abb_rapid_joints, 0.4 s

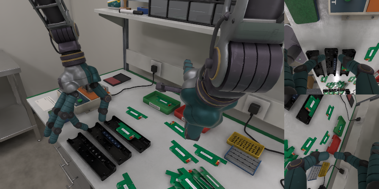R joints 30 39 -25 131 136 48 -173, 559 -543 184, 70 -6 -71, 70 -17 70, 15, tips 0 -23 208, 37 158 212, 0 20 210, -37 161 210. L joints -39 84 -36 78 50 47 123, 646 -180 54, -18 -22 -96, 69 -72 3, 51, tips 0 41 232, 37 -164 206, 0 -38 235, -37 -164 206. Torso joints 231. Camera 63 -379 524, 86 0 -50, 2 -100 3
T_ROB_R: MoveAbsJ [30.2,38.8,-25.2,130.7,136.5,47.9,-173.2], vmax, fine, tool0;
T_ROB_R: g_MoveTo 14.9;
T_ROB_R: Set_thumb [0.0,-23.1,207.7];
T_ROB_R: Set_index [36.8,158.0,212.2];
T_ROB_R: Set_middle [0.0,20.1,210.5];
T_ROB_R: Set_ring [-36.8,160.8,209.8];
T_ROB_L: MoveAbsJ [-39.4,83.9,-35.6,77.8,50.2,47.5,122.6], vmax, fine, tool0;
T_ROB_L: g_MoveTo 50.6;
T_ROB_L: Set_thumb [0.0,41.2,231.9];
T_ROB_L: Set_index [36.8,-164.1,206.4];
T_ROB_L: Set_middle [0.0,-37.7,234.7];
T_ROB_L: Set_ring [-36.8,-164.0,206.5];
Set_torso [230.9];

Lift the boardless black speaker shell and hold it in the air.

T_ROB_R: MoveAbsJ [30.2,38.8,-25.2,130.6,136.4,47.9,-173.1], vmax, fine, tool0;
T_ROB_R: g_MoveTo 15.1;
T_ROB_R: Set_thumb [0.0,-22.9,207.7];
T_ROB_R: Set_index [36.9,163.4,206.7];
T_ROB_R: Set_middle [0.0,19.8,210.4];
T_ROB_R: Set_ring [-36.9,166.5,205.0];
T_ROB_L: MoveAbsJ [-38.6,85.5,-34.7,76.9,50.8,46.0,122.1], vmax, fine, tool0;
T_ROB_L: g_MoveTo 50.8;
T_ROB_L: Set_thumb [0.0,41.0,232.6];
T_ROB_L: Set_index [36.9,-163.7,206.5];
T_ROB_L: Set_middle [0.0,-38.1,234.9];
T_ROB_L: Set_ring [-36.9,-163.7,206.5];
